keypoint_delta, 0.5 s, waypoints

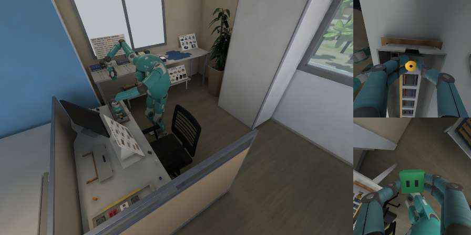R -847 856 1799, 0 100 1, 31 -1 95, 42, tips 0 -29 145, 12 29 146, -12 29 146. L -617 1008 1173, 0 100 0, -84 0 -54, 13, tips 0 16 145, 12 -14 146, -12 -15 146. Base. Camera 1815, -2 66 75, 100 3 0

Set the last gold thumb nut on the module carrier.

R500500500504499514495499485t500528490i500476492m500476492 L500501501508500511491500485t500484493i500513495m500512496 B500500500
